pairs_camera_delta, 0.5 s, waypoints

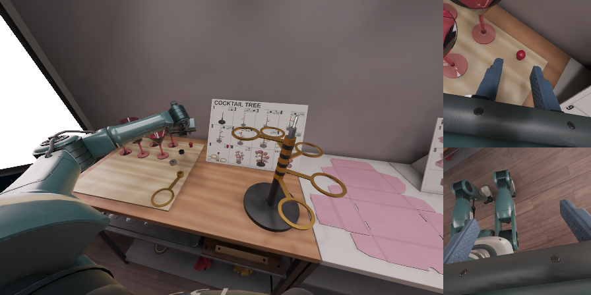R 305 172 86, 0 83 57, 90 24 -35, 110. L -180 -75 715, -15 17 98, 98 -12 17, 38. Base. Head 25 34. Camera 496, 0 -83 -56

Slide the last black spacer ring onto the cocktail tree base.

R: position x=+0 y=+0 z=+0 | L: position x=-37 y=+71 z=+69 rotation rx=+1.4 ry=-11.8 rz=-7.7 | base forward=+0 left=+0 turn_left=+0.0
